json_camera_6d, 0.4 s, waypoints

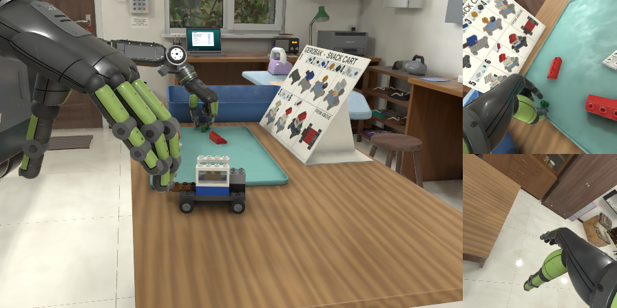R -114 11 389, -1 95 31, 100 2 -4, 96, tips 15 -12 123, 21 106 124, 4 106 125, -13 107 122, -28 104 102. L -86 -94 1413, -1 95 31, -92 -13 38, 13, tips 15 -26 125, 15 -66 126, 6 -44 74, -10 -40 66, -21 -40 59. Base. Camera 1180, 2 -95 -31
{"right": {"position": [-0.114, 0.011, 0.389], "rotation": [0.043, -0.305, 0.951, 0.999, 0.025, -0.037], "gripper": 0.096, "thumb": [0.015, -0.012, 0.123], "index": [0.021, 0.106, 0.124], "middle": [0.004, 0.106, 0.125], "ring": [-0.013, 0.107, 0.122], "little": [-0.028, 0.104, 0.102]}, "left": {"position": [-0.086, -0.094, 1.413], "rotation": [-0.400, 0.277, -0.874, -0.917, -0.134, 0.377], "gripper": 0.013, "thumb": [0.015, -0.026, 0.125], "index": [0.015, -0.066, 0.126], "middle": [0.006, -0.044, 0.074], "ring": [-0.010, -0.040, 0.066], "little": [-0.021, -0.040, 0.059]}, "base": [0.000, 0.000, 0.000]}

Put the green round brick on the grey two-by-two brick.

{"right": {"position": [-0.114, 0.011, 0.389], "rotation": [0.043, -0.306, 0.951, 0.999, 0.026, -0.037], "gripper": 0.096, "thumb": [0.015, -0.012, 0.123], "index": [0.021, 0.106, 0.124], "middle": [0.004, 0.106, 0.125], "ring": [-0.013, 0.107, 0.122], "little": [-0.028, 0.104, 0.102]}, "left": {"position": [-0.086, -0.090, 1.414], "rotation": [-0.400, 0.278, -0.873, -0.917, -0.134, 0.377], "gripper": 0.000, "thumb": [0.015, -0.035, 0.125], "index": [0.016, -0.055, 0.126], "middle": [0.006, -0.044, 0.074], "ring": [-0.010, -0.040, 0.067], "little": [-0.021, -0.040, 0.059]}, "base": [0.000, 0.000, 0.000]}
